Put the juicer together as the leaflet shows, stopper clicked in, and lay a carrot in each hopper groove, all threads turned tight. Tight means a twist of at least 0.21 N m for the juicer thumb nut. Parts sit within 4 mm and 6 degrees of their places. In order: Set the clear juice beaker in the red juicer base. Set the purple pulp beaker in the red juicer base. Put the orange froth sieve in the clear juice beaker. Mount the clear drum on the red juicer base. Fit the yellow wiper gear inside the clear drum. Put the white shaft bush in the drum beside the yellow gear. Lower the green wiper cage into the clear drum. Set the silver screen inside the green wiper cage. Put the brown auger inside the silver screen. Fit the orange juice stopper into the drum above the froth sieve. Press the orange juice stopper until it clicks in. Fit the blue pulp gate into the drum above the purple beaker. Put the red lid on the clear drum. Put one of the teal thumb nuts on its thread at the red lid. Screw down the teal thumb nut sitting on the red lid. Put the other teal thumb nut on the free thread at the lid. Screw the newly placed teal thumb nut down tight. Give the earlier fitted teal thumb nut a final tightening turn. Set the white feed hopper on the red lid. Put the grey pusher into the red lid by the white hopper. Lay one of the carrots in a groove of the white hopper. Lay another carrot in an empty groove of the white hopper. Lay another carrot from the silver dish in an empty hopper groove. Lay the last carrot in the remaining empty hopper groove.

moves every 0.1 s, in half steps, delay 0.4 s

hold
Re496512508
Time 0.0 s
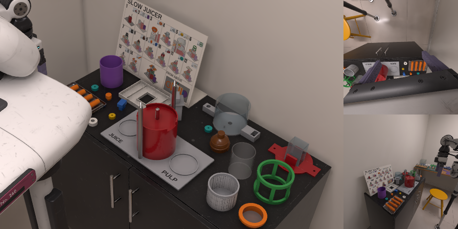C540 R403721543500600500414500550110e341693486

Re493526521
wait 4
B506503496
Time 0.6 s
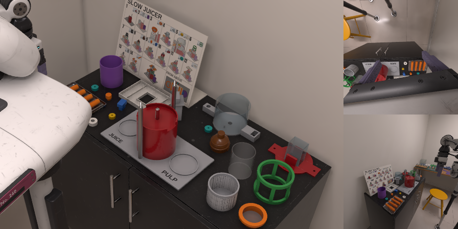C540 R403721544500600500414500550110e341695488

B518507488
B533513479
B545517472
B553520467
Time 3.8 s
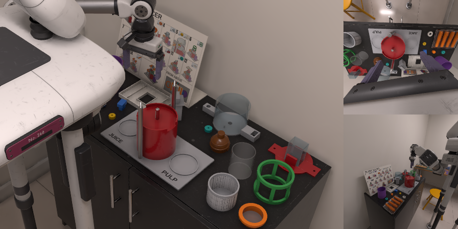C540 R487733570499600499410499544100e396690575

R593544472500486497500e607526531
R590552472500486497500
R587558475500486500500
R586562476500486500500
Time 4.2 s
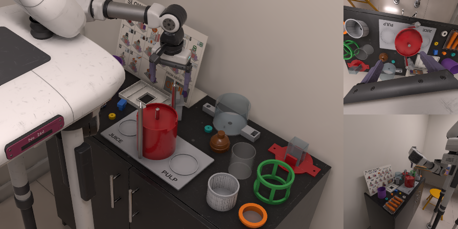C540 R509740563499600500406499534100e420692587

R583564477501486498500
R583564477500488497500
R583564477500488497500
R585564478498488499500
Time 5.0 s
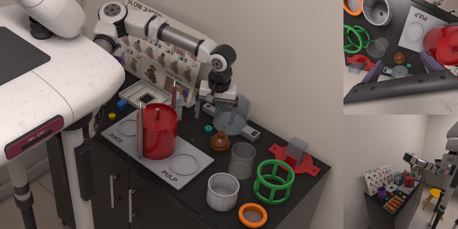C540 R545765552499600500401499515100e462699592

R546536489498492499500
R525520495
hold
R502500501501500498500
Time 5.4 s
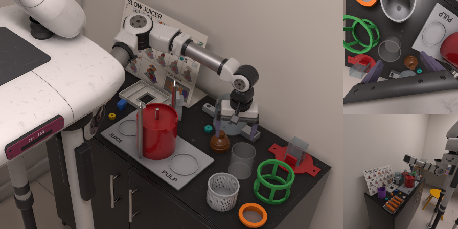C540 R561776547499600500400499507100e481706587

R499498502
hold
hold
hold
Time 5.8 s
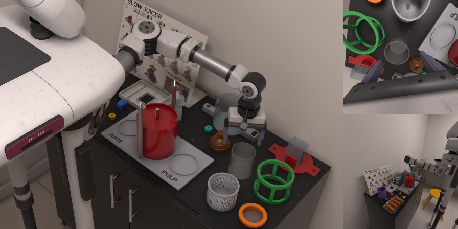C540 R567781546500600500400500503100e487710585

R513518498
R521536494
R518550494
R508552497
R500550500502498501500
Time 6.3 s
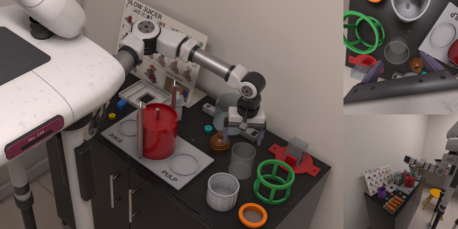C540 R567781546500600500400500503100e487709585

R500544500
R500528500500500500500
R500510500
hold
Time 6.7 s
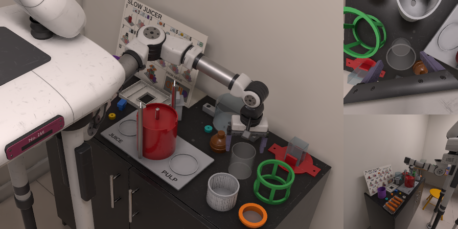C540 R570790545500600500400500503100e491714584

R500500500500500500475
R500500500
hold
hold
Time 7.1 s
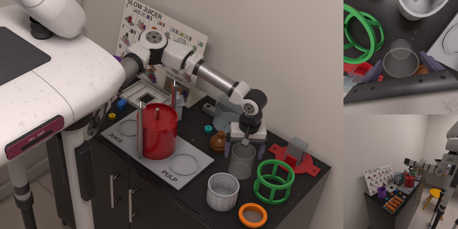C540 R570797545499600501400499503100e492717584

hold
hold
hold
hold
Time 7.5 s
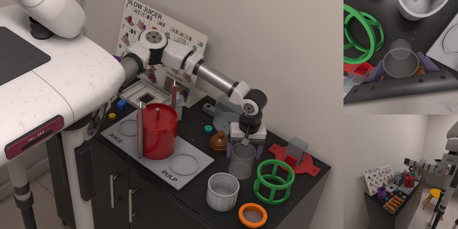C540 R570797545499600501400499503086e492718584

R495472503
R486442507
R466420515
R444416526
R433414532
R432414534
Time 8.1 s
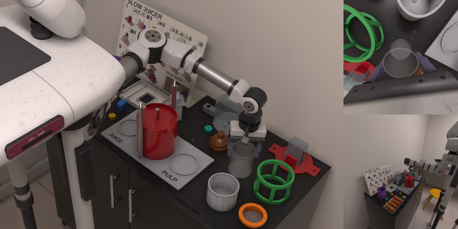C540 R569793546499600501400499503079e491717584

R430414532
R430416532
R430416532e419478515
R429416534e423498516
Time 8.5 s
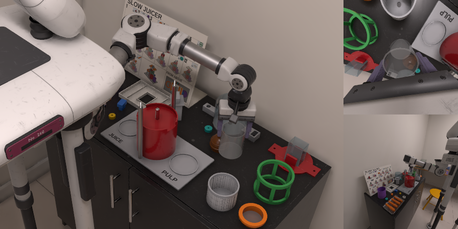C540 R560777550500600501400500503079e479706588

R429416534
R430416532
R430414532
R429414534
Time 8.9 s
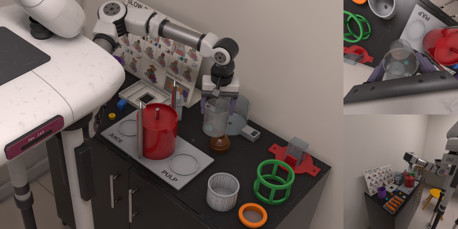C540 R543757557500600501400500503079e462698591

R426420537
R422430539
R411448542e408486482
R403466546e400496478
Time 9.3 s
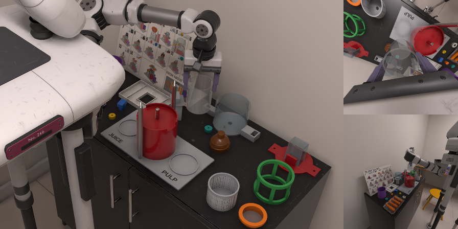C540 R528739564500600500400500503079e446695592

R399488547e398514478
R400510549
R407536547e407536476
R418558540e406520462
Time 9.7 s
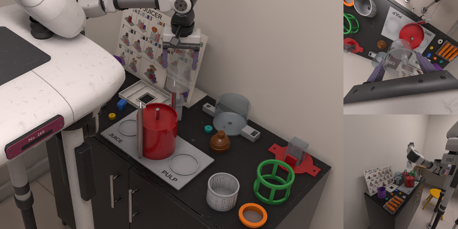C540 R511726573500600500400500503079e428691589

R430578532e415516458
R440590527e431534470
R449600525e445554482
R458604522
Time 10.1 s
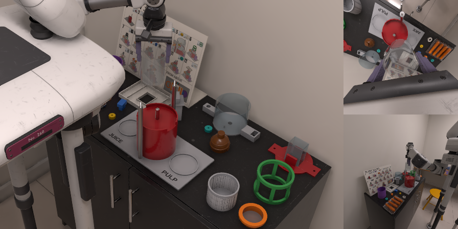C540 R491730582500600500400500503079e407697585

R469606515
R475606510
R484600507
R490590505
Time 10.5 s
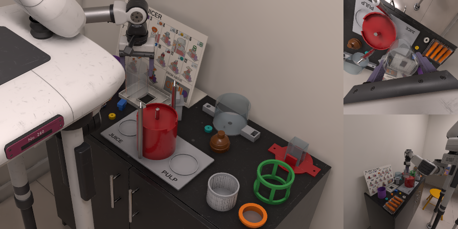C540 R480747587499600500400499503079e391704578

R496580502
R499572502
R499562502
R500552500
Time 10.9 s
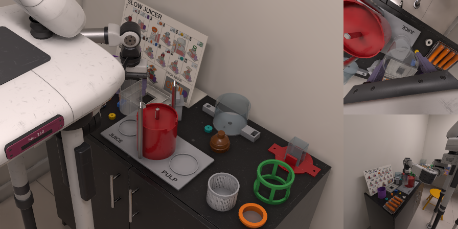C540 R474772590499600500400499503079e385717576

R500530500
hold
hold
hold
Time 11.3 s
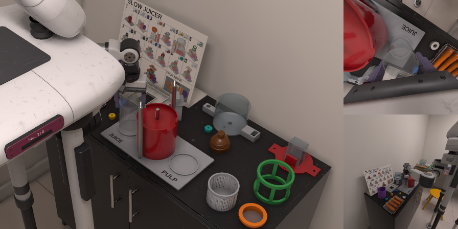C540 R473786590499600500400499503079e385724576

hold
R500506500
R500514500
R502518501
R502516501
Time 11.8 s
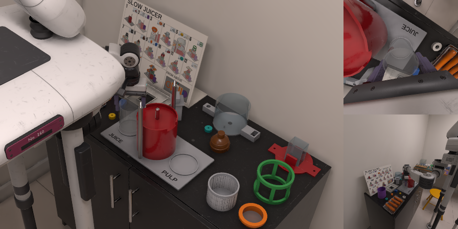C540 R473790590499600500400499503079e385726576

R500510500
hold
hold
R500500500500500500513
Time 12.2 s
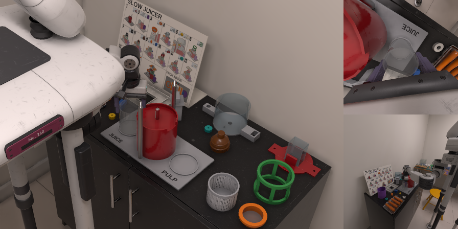C540 R473793590499600500400499503079e385727576

hold
hold
hold
hold
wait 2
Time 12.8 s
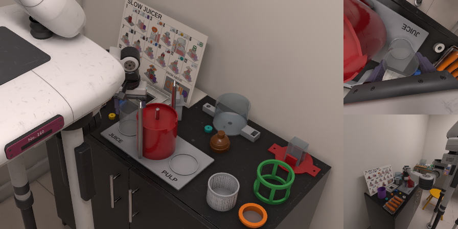C540 R473794590499600500400499503079e385728576

hold
R500474500
R500446500
R500426500
R499420502499500502518
R494424519
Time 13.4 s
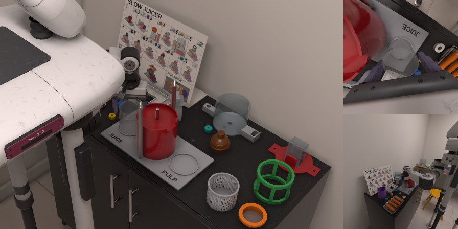C540 R473793590499600500400499503092e385728576

R487438539
R477472567
R470502587
R468518599
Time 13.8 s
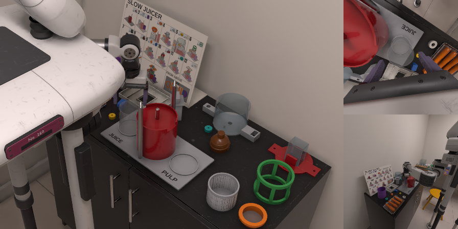C540 R473782590499600500400499503092e385720576

R469520600501500498500
R469520600
R467520600
R467520600
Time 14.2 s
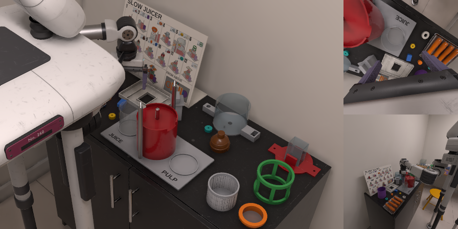C540 R470772601499600499400499503110e384718575

R468520599
R468522599
R469520600
R468520599
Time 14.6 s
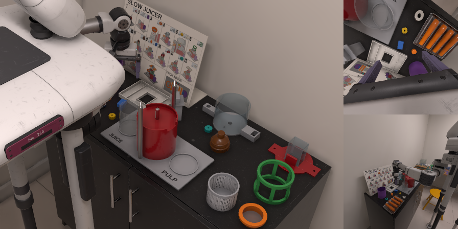C540 R462776624499600499400499503110e386721577

R470518593
R476516577
R483512557
R492506530
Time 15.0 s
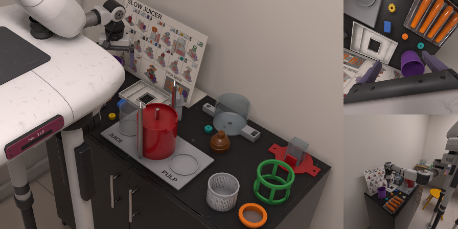C540 R456780642499600499400499503110e392723582

hold
hold
hold
R499518502
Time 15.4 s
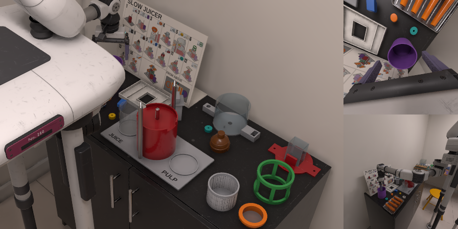C540 R449784661499600499400499503110e400725587

R500536500
R500546500
R500542500
R500538500
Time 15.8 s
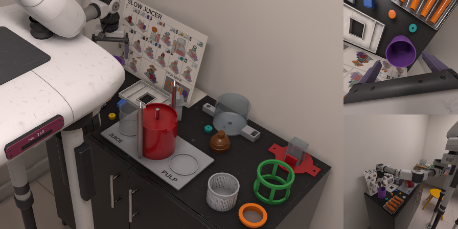C540 R449784662499600499400499503110e400725587

R500534500e500524497
R500520500
hold
hold
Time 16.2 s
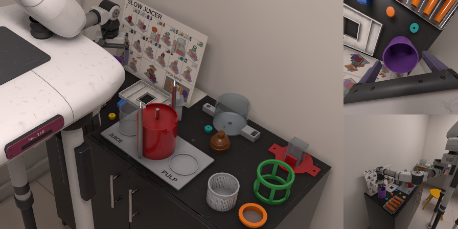C540 R449791662499600499400499503110e400729587

R500500500500500500477
hold
hold
hold
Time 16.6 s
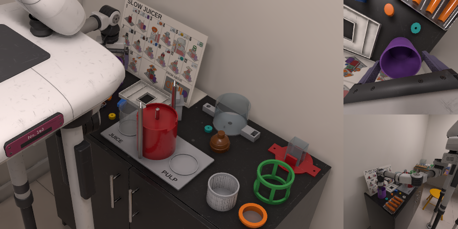C540 R449797662499600499400499503110e400732587

hold
hold
hold
hold
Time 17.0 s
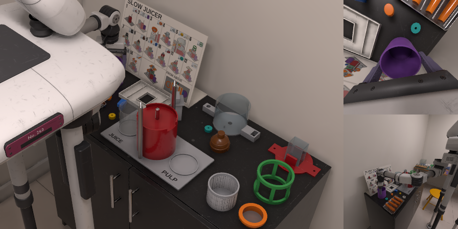C540 R449797662499600499400499503091e400732587

R505472494
R512444484
R523426461
R536426439
R545428426
R549430424
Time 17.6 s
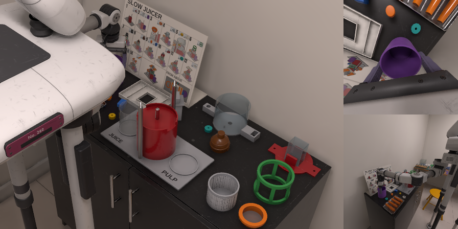C540 R450793662499600500400499503091e400731587

R548432423
R549430421
R549430421
R549430421
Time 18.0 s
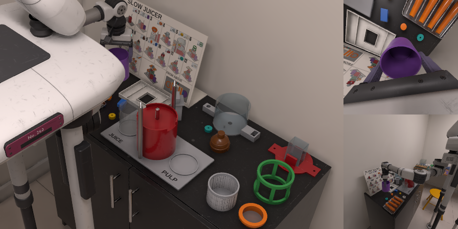C540 R458778649499600500400499503091e396723584

R548432423
R549432421
R549430421
R551430422
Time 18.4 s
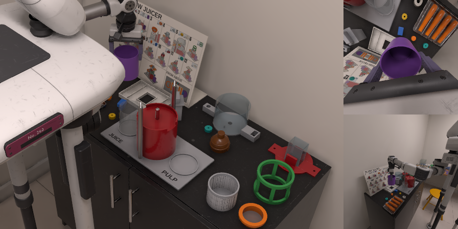C540 R468763633499600500400499503091e394715583

R549430424
R549432424
R548432423
R549434421
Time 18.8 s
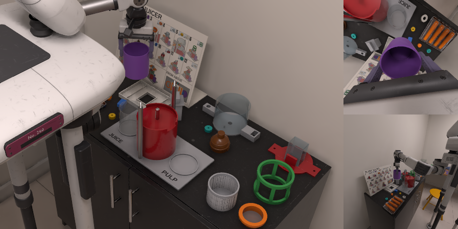C540 R478749616499600500400499502091e396707582

R552440418
R554450415
R557466409
R559482406
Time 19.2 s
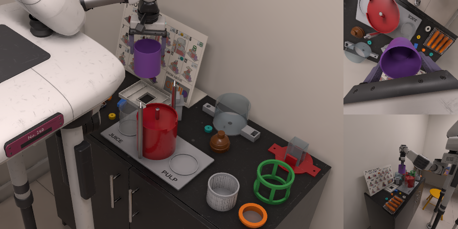C540 R487736602499600500400499502091e402698583

R559498406
R559510406e571498521
R554532412e573512526
R549554421e567516523
